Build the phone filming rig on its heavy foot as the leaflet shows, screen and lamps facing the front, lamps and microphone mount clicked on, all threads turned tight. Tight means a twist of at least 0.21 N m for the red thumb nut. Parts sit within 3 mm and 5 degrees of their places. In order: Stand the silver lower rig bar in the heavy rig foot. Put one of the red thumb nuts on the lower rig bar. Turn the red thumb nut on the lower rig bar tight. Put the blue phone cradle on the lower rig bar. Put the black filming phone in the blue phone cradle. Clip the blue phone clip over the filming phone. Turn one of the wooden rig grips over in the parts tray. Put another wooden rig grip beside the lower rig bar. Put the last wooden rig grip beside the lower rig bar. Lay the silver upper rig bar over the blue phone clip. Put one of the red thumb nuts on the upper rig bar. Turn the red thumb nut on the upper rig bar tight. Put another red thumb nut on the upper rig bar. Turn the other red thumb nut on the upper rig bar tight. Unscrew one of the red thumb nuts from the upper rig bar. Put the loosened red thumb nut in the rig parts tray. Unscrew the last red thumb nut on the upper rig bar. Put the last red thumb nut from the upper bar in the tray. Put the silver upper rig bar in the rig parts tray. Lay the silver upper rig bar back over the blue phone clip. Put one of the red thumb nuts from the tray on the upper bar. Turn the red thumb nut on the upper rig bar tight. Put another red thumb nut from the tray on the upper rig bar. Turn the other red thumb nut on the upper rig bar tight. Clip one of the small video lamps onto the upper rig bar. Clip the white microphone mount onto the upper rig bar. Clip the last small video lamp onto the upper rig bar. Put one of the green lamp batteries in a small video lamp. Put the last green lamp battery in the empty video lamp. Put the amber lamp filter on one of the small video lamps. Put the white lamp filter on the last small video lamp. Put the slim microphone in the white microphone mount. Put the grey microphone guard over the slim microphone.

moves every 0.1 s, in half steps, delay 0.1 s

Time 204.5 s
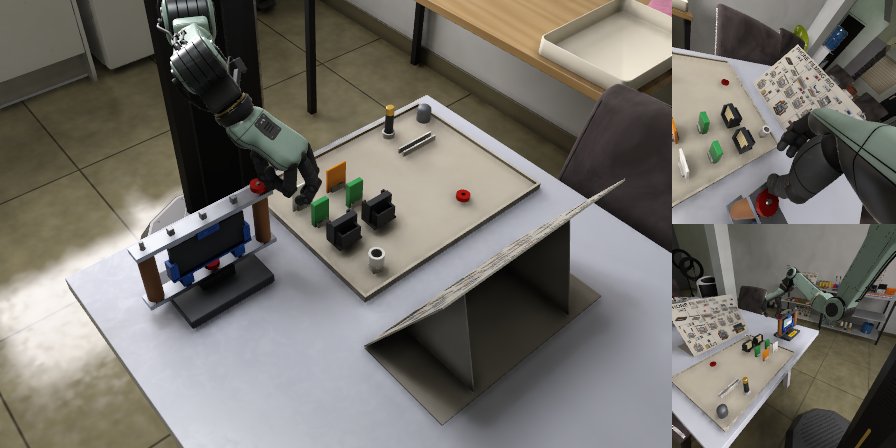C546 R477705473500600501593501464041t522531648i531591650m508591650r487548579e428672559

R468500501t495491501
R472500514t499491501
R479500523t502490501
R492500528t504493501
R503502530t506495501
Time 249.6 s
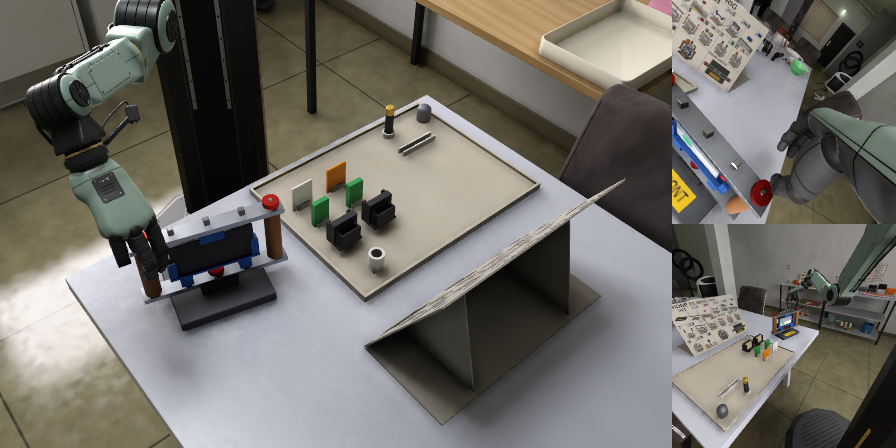C546 R423705435501600500562499421040t517531647i531590650m508591650r487548579e412664539

R497502531t501490501
R506500529t503493501
R505502530t506496501
R492500529t507499501
R483500523t504502500
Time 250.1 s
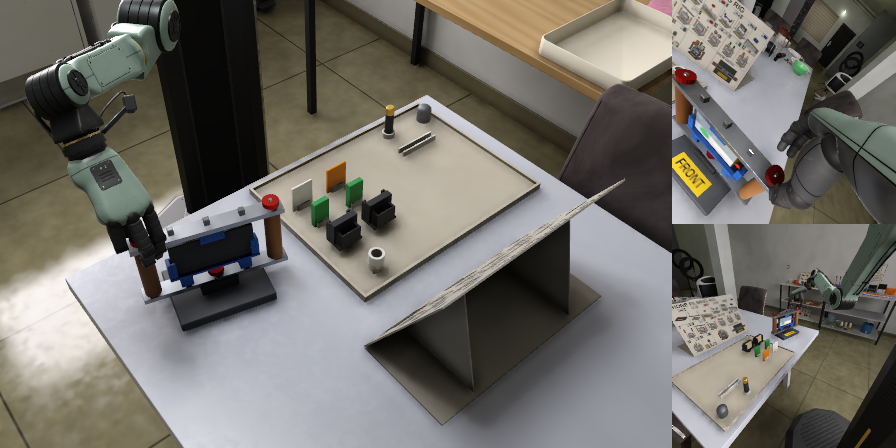C546 R421705442501600499562499421054t515518649i531590650m508591650r487548579e413667546

Rt502504500
hold
hold
hold
R510500488500500502500
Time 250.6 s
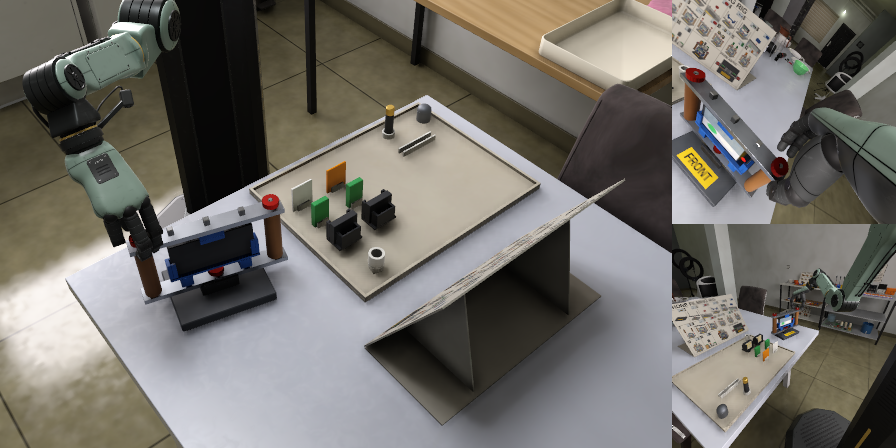C546 R419705445501600500562499421050t519521649i531590650m508591650r487548579e412668548

R521500477
R528500486502500502500
R528500498
R530500497
R529498490t502507499
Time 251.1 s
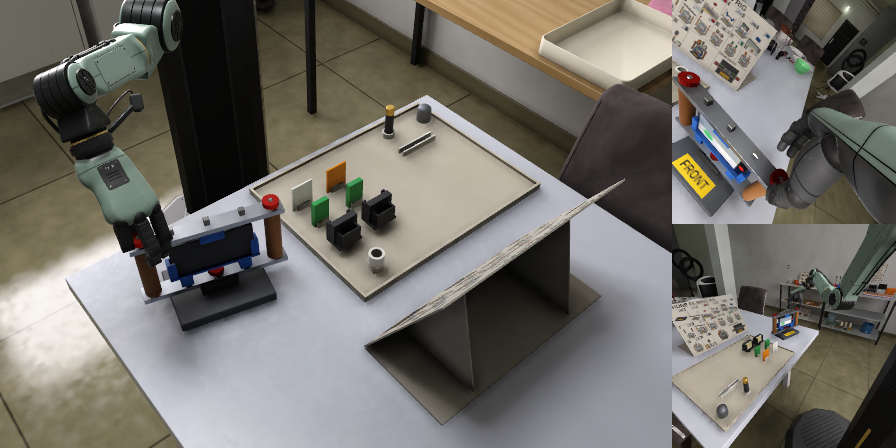C546 R424706443499600501562501421056t518516649i531590650m508591650r487548579e414667545

R521498477t501509499
R512500470t499510499
R499500468t497510499
R485498470t494507499
R474498476t491505499
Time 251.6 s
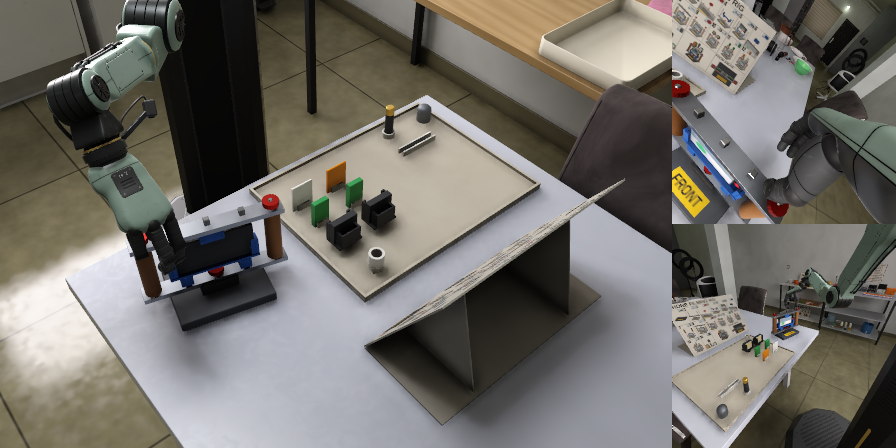C546 R429706438500600502562502421049t527523649i531590650m508591650r487548579e415665541

R468500487498498500500t492499499
R468502503t494496500
R472500514t496493501
R479500523t498490501
R486502528t500489502
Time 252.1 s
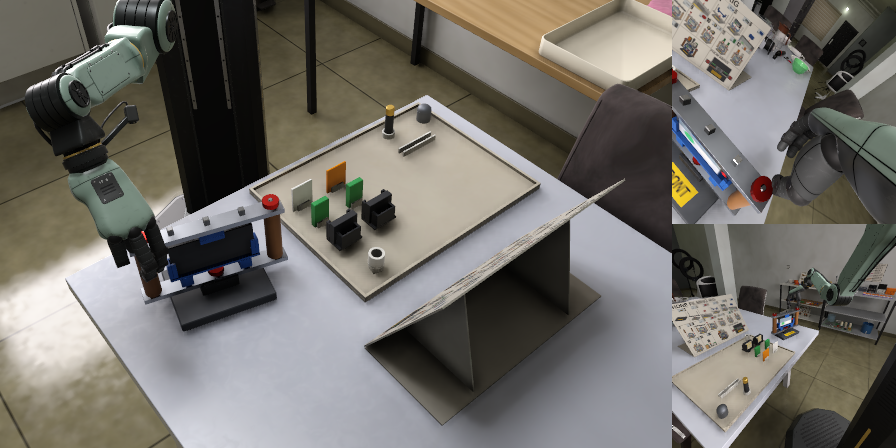C546 R422705435499600500562501422041t516531647i531590650m508591650r487548579e412664539

R499502531t503488502
R511502531t505490502
R522502523t507494501
R528502512t508498500
R528502500t505502500
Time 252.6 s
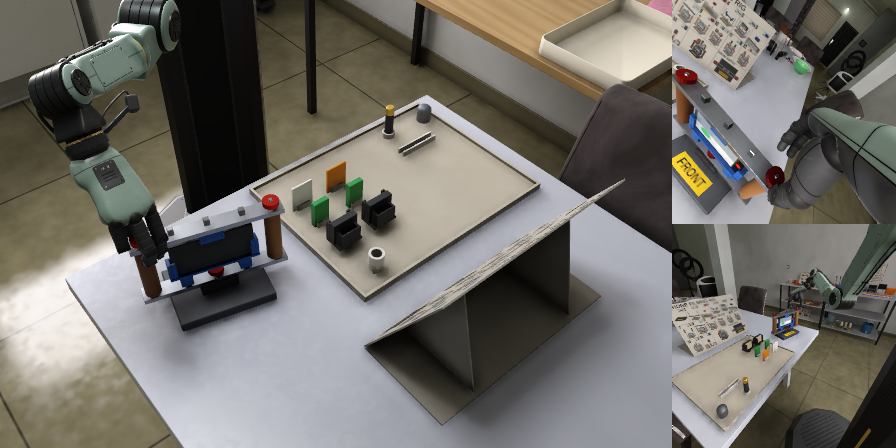C546 R423705442499600500562501422056t517516649i531590650m508591650r487548579e413667545

R527500490t504505500
R519500479t501506500
R512500474t500508500
R500498472t497510499
R487498470t495511499
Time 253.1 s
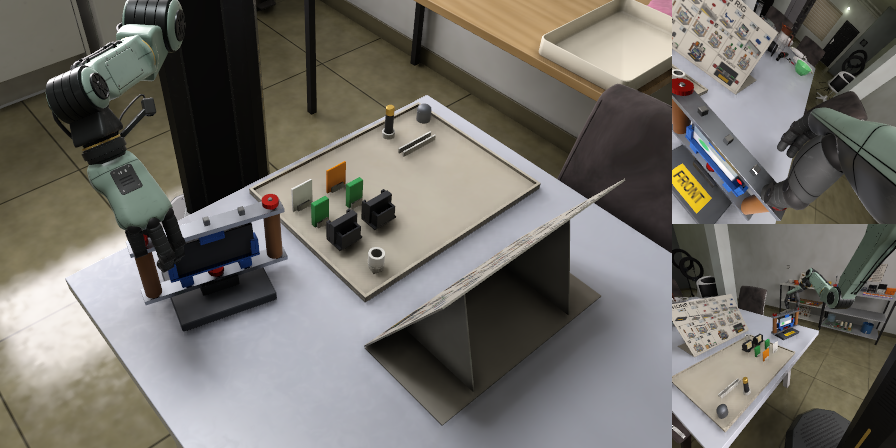C546 R429706439499600501562501422058t525514649i531590650m508591650r487548579e415666543

R476498473t492512499
R470498476t490512499
R473498470t484512499
R476500463t480510499
R462500477t477510498
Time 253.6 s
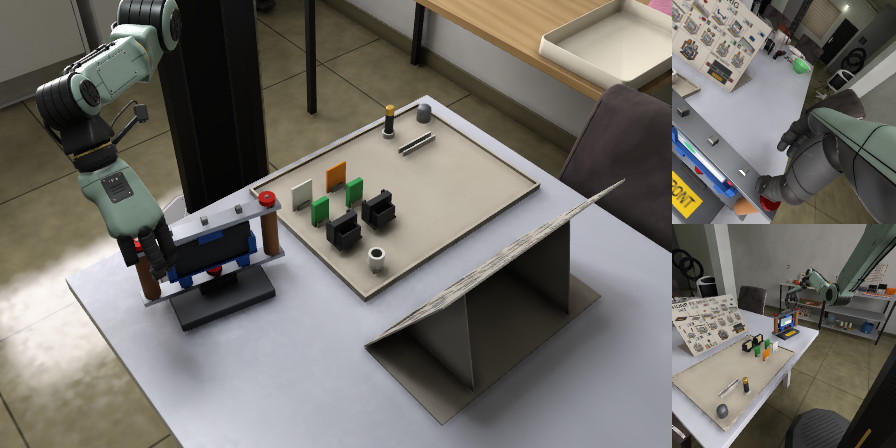C546 R426705435500600502561501421052t537519649i531590650m508591650r487548579e414663538

R446500502t475510498
R449500526t473506498
R462498542t475497500
R481502549t473491499
R497506545t474486500
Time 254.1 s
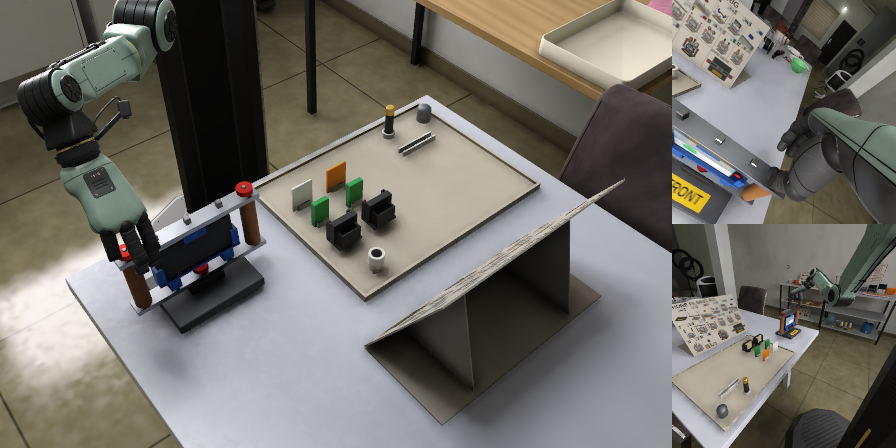C546 R419705439500600500561500421034t526538646i531590650m508591650r487548579e411665542

R510506529t493490500
Rt512494502
Rt516497502
hold
R500500500t505500501
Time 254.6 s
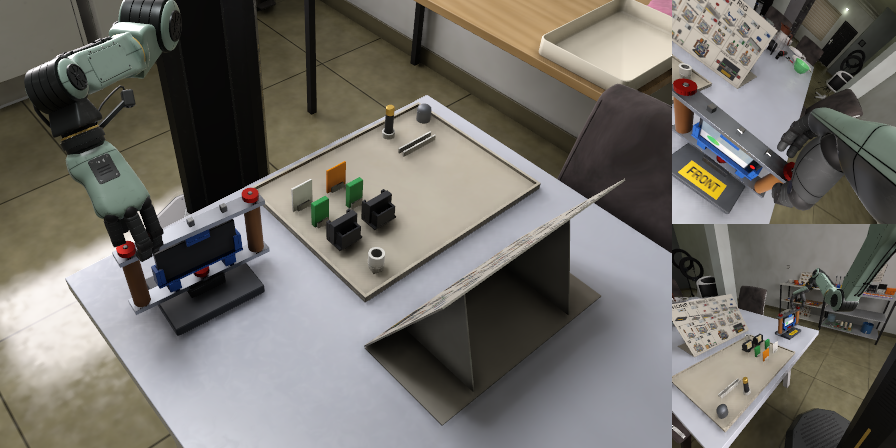C546 R420705445499600500562501421050t514522648i531590650m508591650r487548579e412668548

hold
R498494500
R498480500
R500474500
R500478500
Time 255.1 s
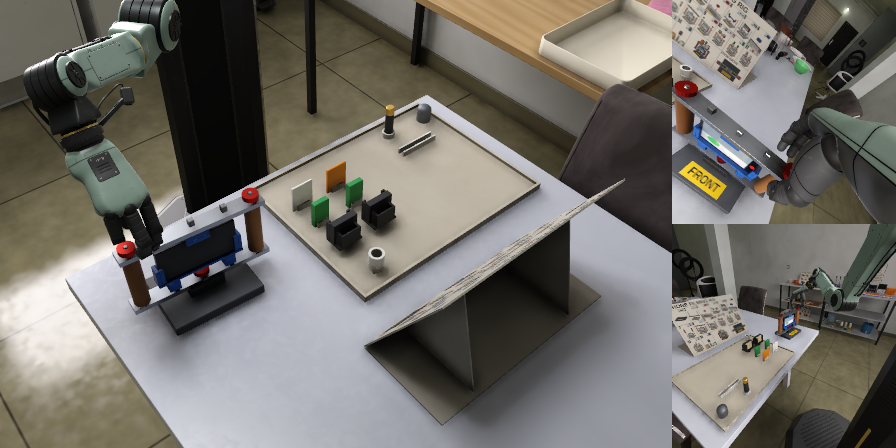C546 R419703445499600500562501422050t519522649i531590650m508591650r487548579e412668547

R500484500
hold
hold
hold
hold
R490500487
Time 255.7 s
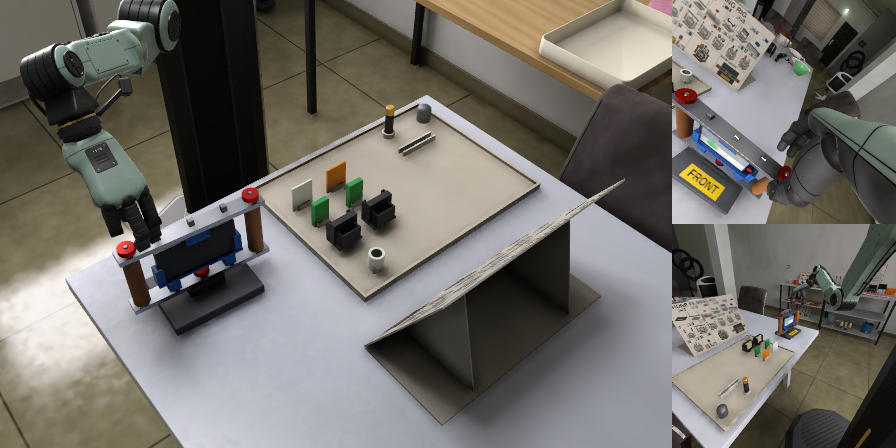C546 R420700445499600500562501422050t519522649i531590650m508591650r487548579e412667546

R480504475
R480510475500500498500
R485518480
R490522489
R496522499
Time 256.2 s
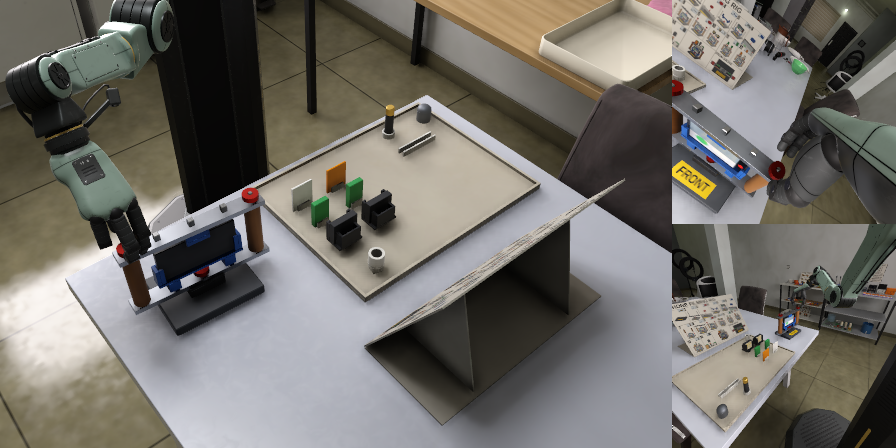C546 R416702440500600501562500422050t519522649i531590650m508591650r487548579e410665542

R500514502
hold
hold
hold
R500500500500472500500t500504500i500495500m500497500
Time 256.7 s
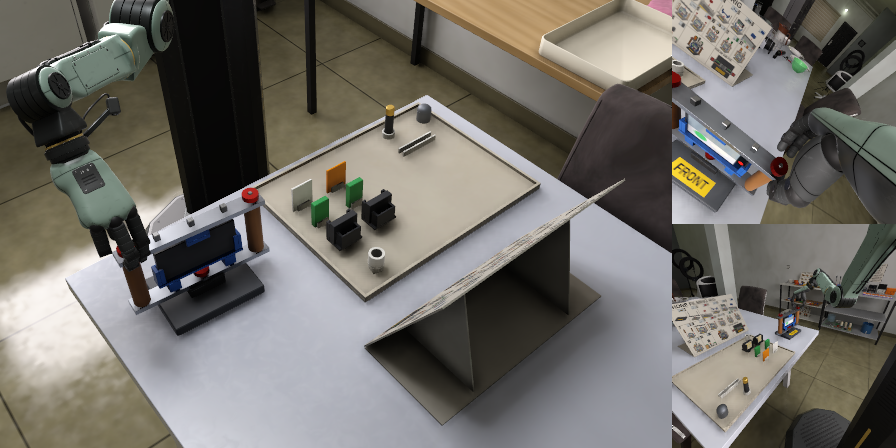C546 R415705440500600500562500422050t519522649i531590650m508591650r487548579e410665543

R500500500500442500500t500505500i500494500m500495500
R500498498500432500500t500505500i500495500
R498500498500432500500t500500499i500499500m500499500
R498498498500432498500t500504499i500497499m500499499
R500498500500436498500t500501500i500499500m500499500
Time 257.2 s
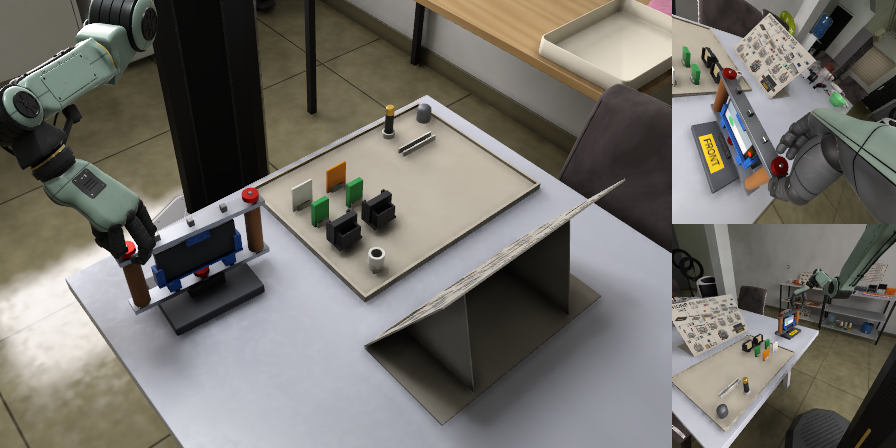C546 R415706440500600500594500465040t520526648i531585650m508587650r487548579e406657531

R500496500500462500500t500499500i500499500m501500500
R502498500502488500500t500503500i500498500m500498500r500500499
Rt501508499i500496499m500496499r500500496
Rt501509499i499496499m500495499
Rt500499501i500501501m500499501r500500502
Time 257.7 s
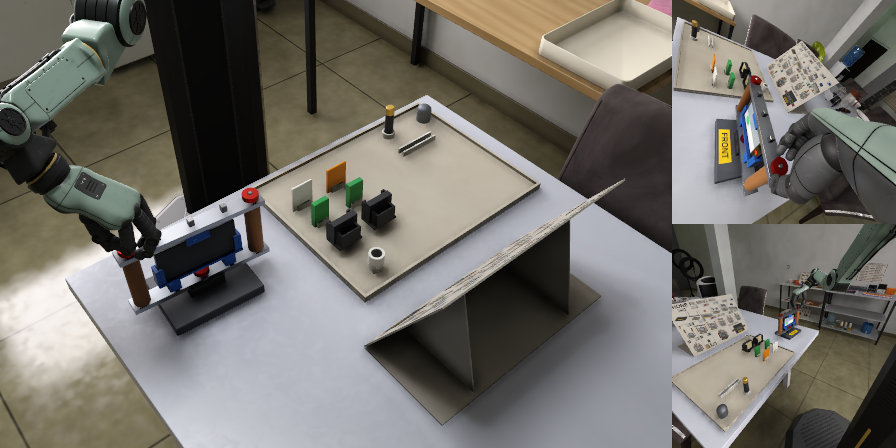C546 R415705440500600500599500488030t520533648i531580649m508583649r487548577e404649522

R498502502i500503501
R500504502t499496501
hold
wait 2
Rt500505500i500495500m500496500
Rt500506500i500494500m500495500
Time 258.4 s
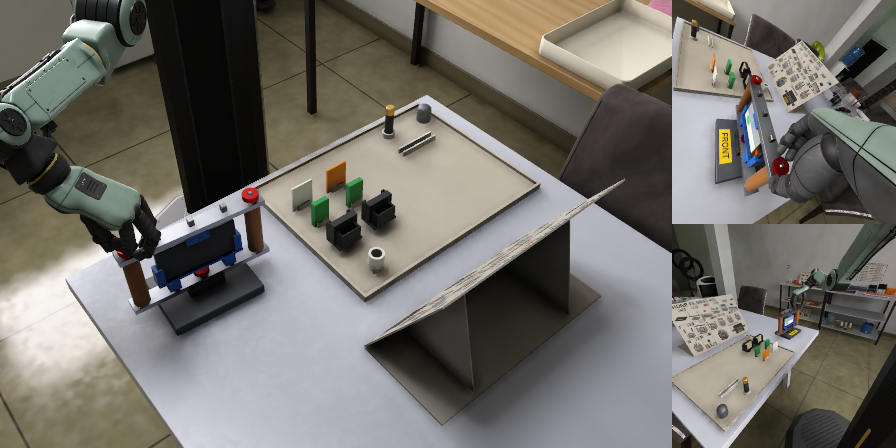C546 R415706440500600500599500488034t520530649i530583650m508583650r487548580e404649522

Rt500506500i500494500m500495500
Rt500505500i500494500m500495500
Rt500500499i500494500m500495500
Rt500502499i500498499m500499499
Rt501512497i499495498m500496498r500500499
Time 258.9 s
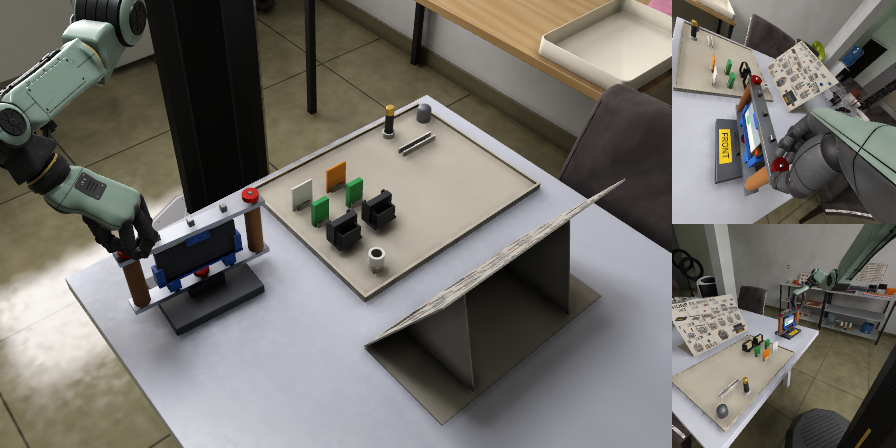C546 R416706440500600500599500488022t519534649i531574651m508576651r487548580e404649522

R498500500t502522494i499492497m500492496r500500496
Rt503528491i498488496m499488495
Rt502526491r500500496
Rr500500497
Ri498487496m500488495r500500497
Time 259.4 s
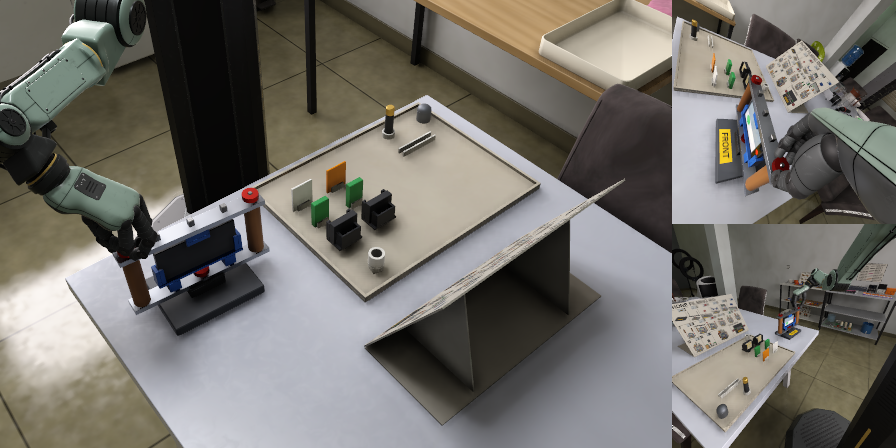C546 R415706440500600500599500488019t520537648i531574650m507576650r487548575e404650522

Rr500501497
hold
Rr500501497
R500498500500516500500
R500500500500546502500r500501497
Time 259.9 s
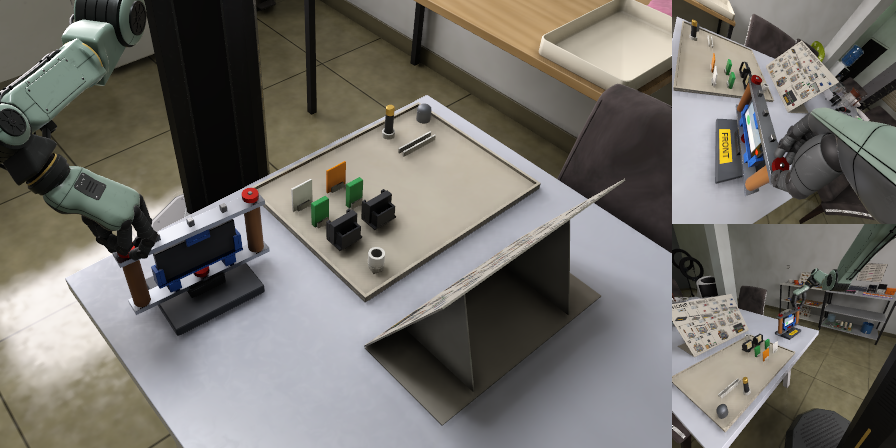C546 R415706440500600500599500486019t520537648i531574650m508576650r487550570e404650522

R500500500498568502500
R500498500498576500500
R500500500500576500500r500501499
R500500500500574500500
R500498500498572500500t506524492
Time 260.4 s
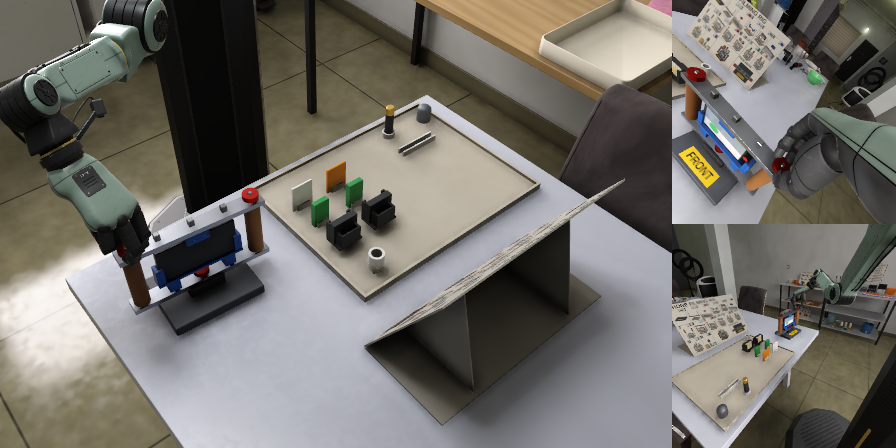C546 R415706440500600501570500429018t517538648i531573650m508576650r487551567e408663538

R500498498498570500500
R498498498500564502500
R498498498500538502500t508525492
hold
R496498499498502500500t510525492
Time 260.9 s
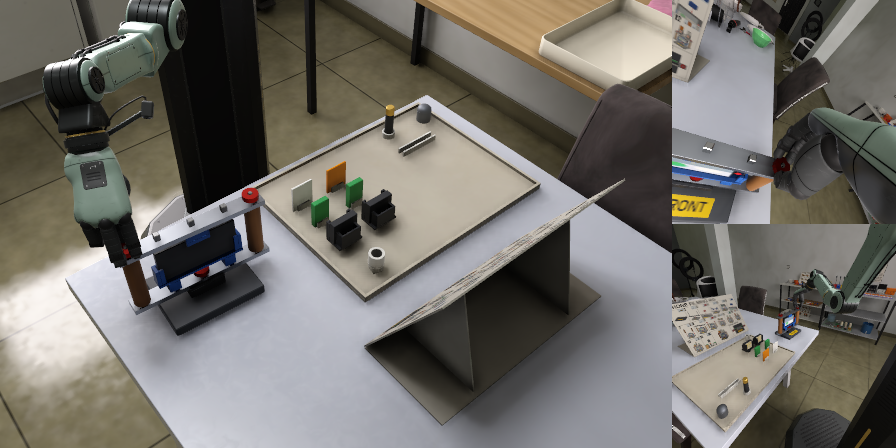C546 R416706440500600500527500404017t515538648i532572650m508576650r487551567e414669550

hold
Rt511525492
R500500500500500500500
hold
Rt512525492
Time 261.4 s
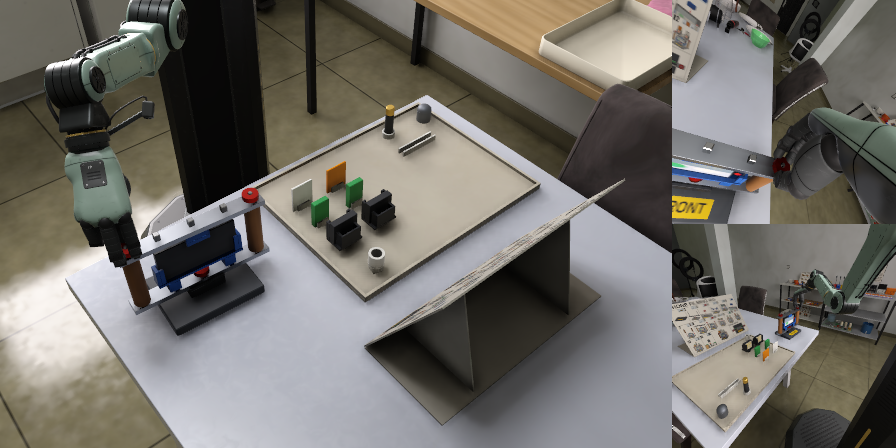C546 R416706440501600499527499404017t516538648i532572650m508576650r487551567e415670551

hold
R500500500500500500500
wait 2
Rt513525491i497488495
Rt512524492
Rt506512497i498494498m500494498
Rt499500500i500500501m500500501
Rt499500500i500501500m500501500
Rt500499500
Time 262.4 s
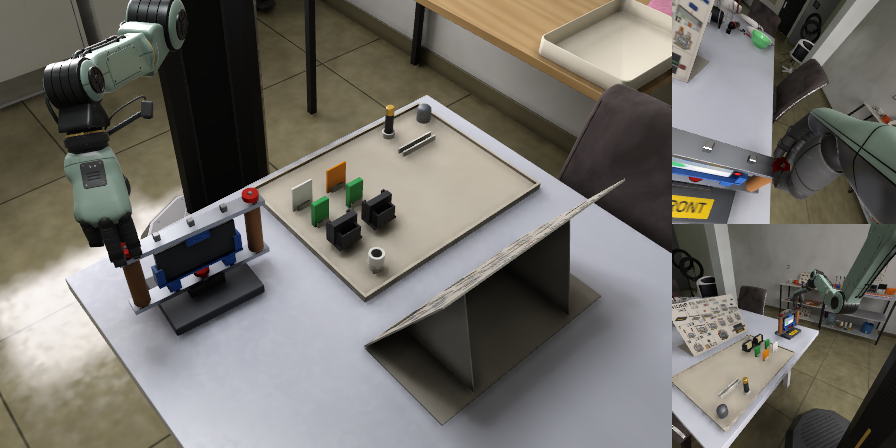C546 R416706440501600499528499404019t516537648i532573650m508577650r487551567e414670551

Ri500501499m500501499
Rt501499500i500502500m500501500
Rt501495500i500506500m500505500r500499501
Rt503492500i500511500m500509500r500498506
Rt503494500i499508500m500506500r500497508
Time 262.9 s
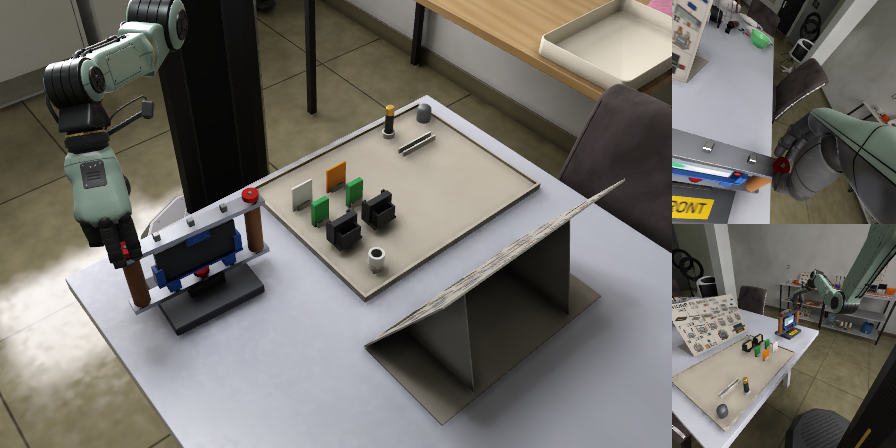C546 R416706440501600499527499404029t516532649i532578650m508581650r487551568e415670551

Rt502498500i499503500m500501500r500498508
Rr500500506
hold
Rr500500502
hold
Rr500500501
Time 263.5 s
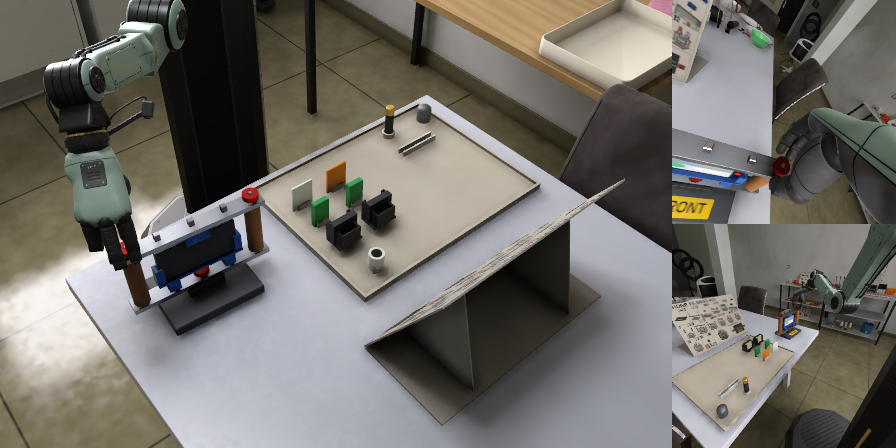C546 R416706440501600499527499404037t519528649i531584650m508584650r487548579e415670551

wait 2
R498498498t501502500m500499500
R495498497502502502500t501506499i499498500m500497499r500500499
R495498497t500502500i499500500m500499500r500499500
Rt500505499i500497499m500498499r500500499
Rt500497500i501500500m500500501r500500501
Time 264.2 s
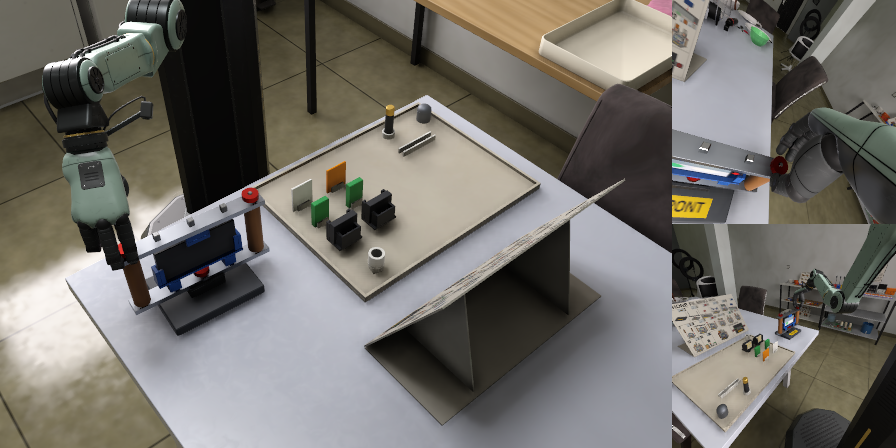C546 R415706440500600500526500403032t520532648i530583650m508582649r487548579e414669550

Ri500500501
Ri500501501
Rt500498501m500499500
Rt500503501i500496500m500496500
Rt500504501i500494500m500494500
Rt500506500i500494500m500494500
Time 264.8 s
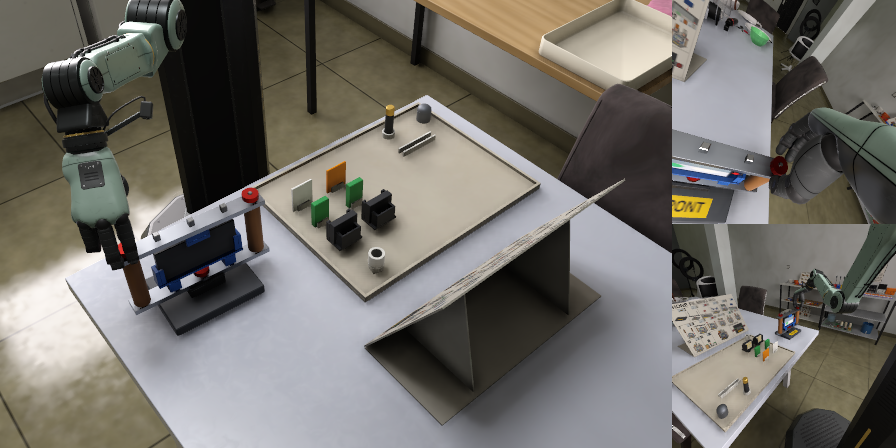C546 R415706440500600500526500403033t519530649i531582650m508581650r487548580e414669550

Rt500506500i500494500m500494500
Rt500506500i500499500m500494500
Rt500500499m500494499
R500500500t500508498i499494498m500497498r500500499
Rt501517495i499489497m500494496r500500497
Rt502520494i498488497m500492496r500500496
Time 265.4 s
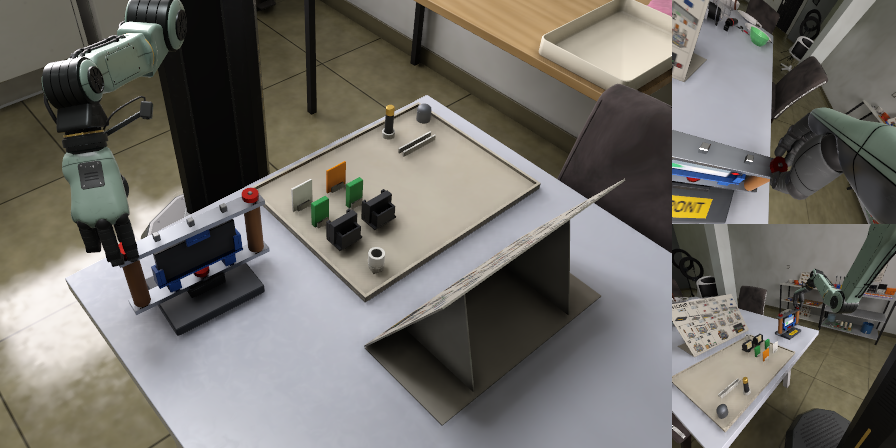C546 R415706440500600500526500403021t520535649i531577650m508573650r487548580e414669550

Rr500500496
Rr500500496
Rr500500497
Rr500500497
Rr500501497
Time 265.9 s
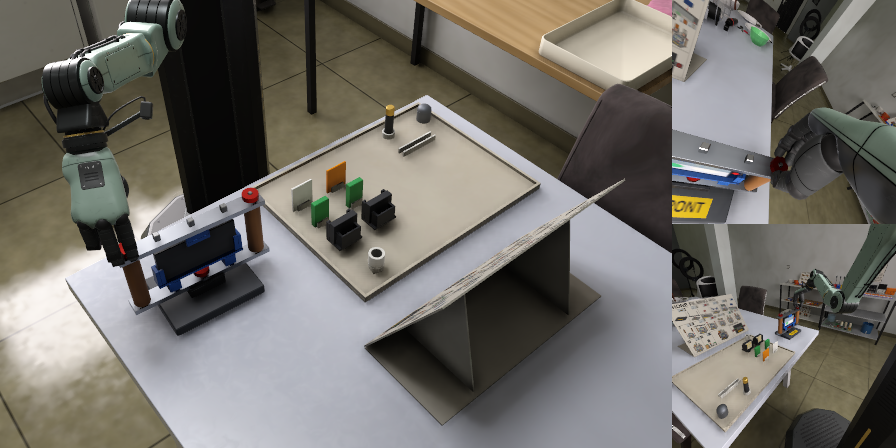C546 R415706440500600500526500403019t519536649i531576651m508573650r487548574e414669550

hold
R500500500500516500500r500501497
R500500500500544500500
R500500500500560500500
R500498500500564502500t505519495r500502498
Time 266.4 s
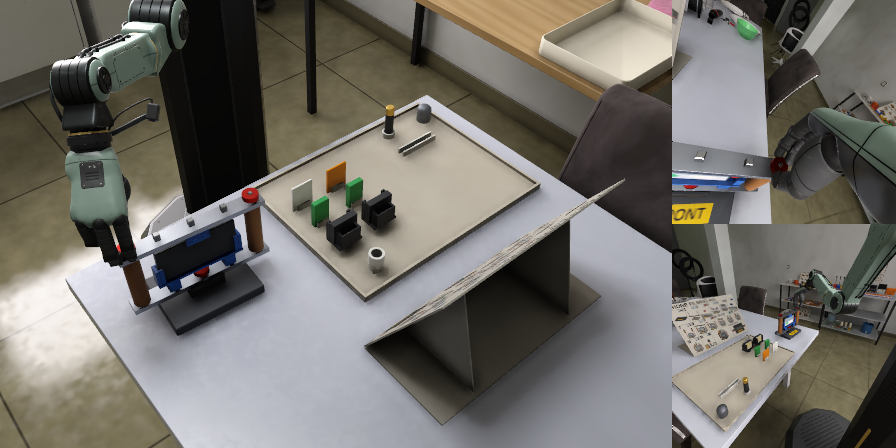C546 R415706440501600500511500401019t517536648i531575650m509573650r487550569e416670552

R500500498500564502500t508521494m499489496
R500500498500566500500t511524493i498490497m499487495
R502498500500554500500t513526492i498488496m499488495
R502498500500526502500t514527491
R502498498t515526491
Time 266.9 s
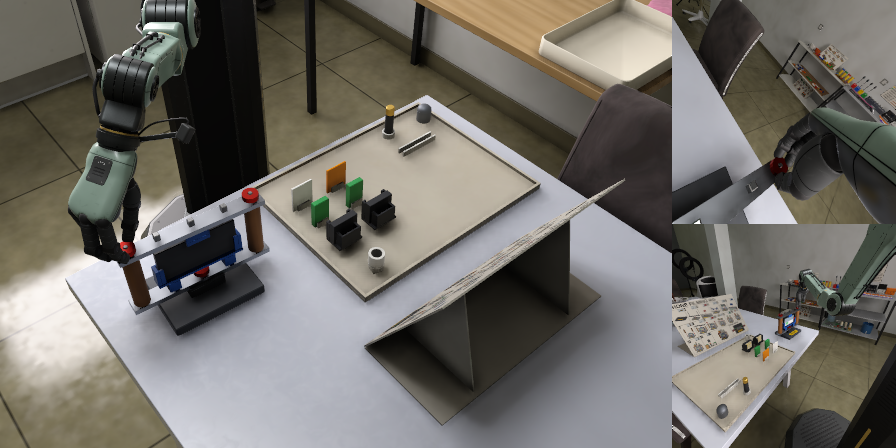C546 R415706440501600500455500411016t512537648i532573650m508571649r487552567e422670552

Rt516526491
hold
R502498498500512500500t517526492i496487495
R502498498500532500500
R501498496500536500500t519526491i496486495
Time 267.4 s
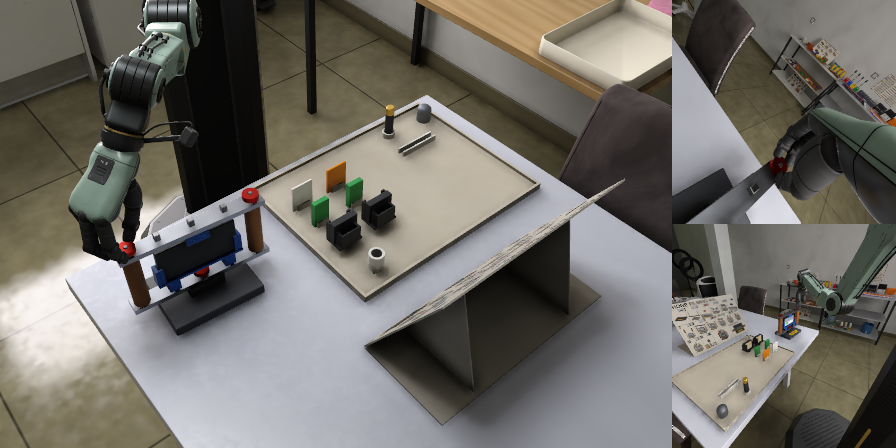C546 R415706440500600500450500414016t512538648i532574650m508571649r487552567e422670552

R501498496500520500500
hold
Rt520527491
hold
R500500500500500500500
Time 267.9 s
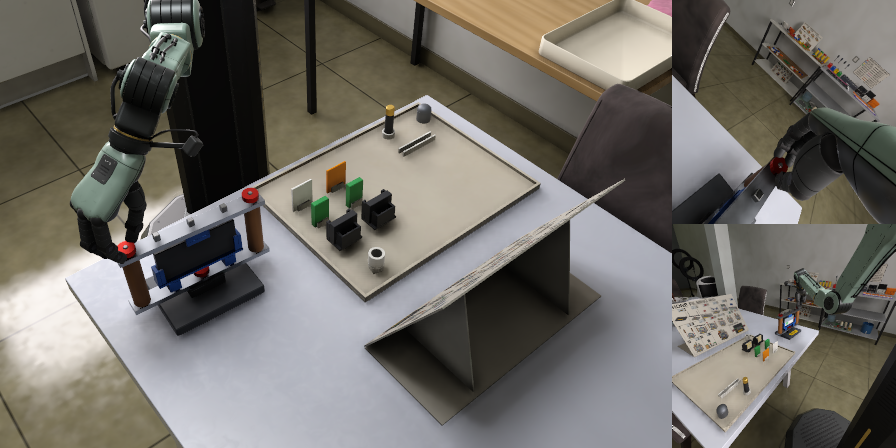C546 R415706440500600499437499422016t512537648i532574650m508571649r487552567e424669550

hold
hold
hold
R500500500500500500500
hold
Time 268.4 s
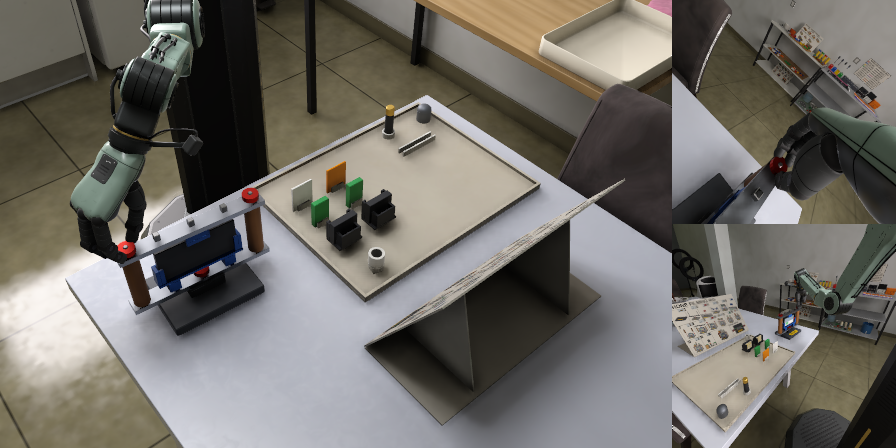C546 R415706440500600499438499421017t513537648i532574650m508571649r487552567e424670550

Ri496484494m499490495
hold
Rt514520494i497488496m499492496
Rt505507499i499496499m500498499
Rt500499500i500501500m501501500
hold
Rt501499500i500501500m501501500
Rt502499500i500501500m500501500
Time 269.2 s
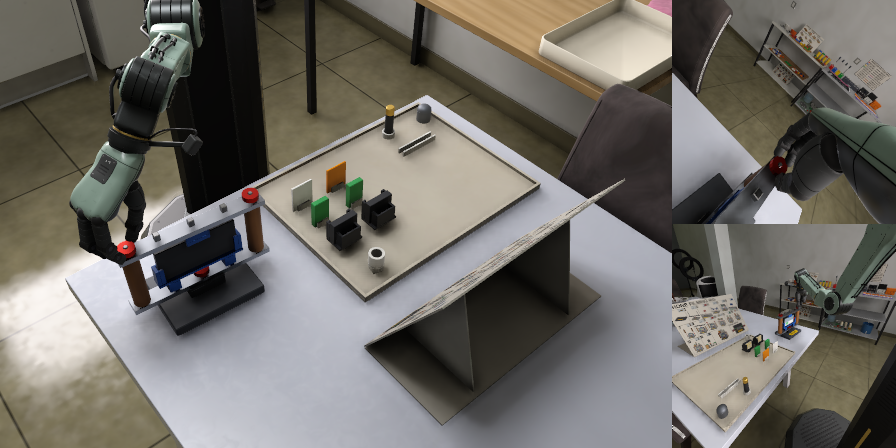C546 R415706440500600499438499421020t512535648i532576651m508572649r487552567e424670551

Rt502497500i500503500m500504500
Rt504494500i499506499m500509500r500499503
Rt505491500i499508499m500512500r500499506
Rt504491501i499509500m500511501r500499506
Rt503492500i499508500m500509500r500499507
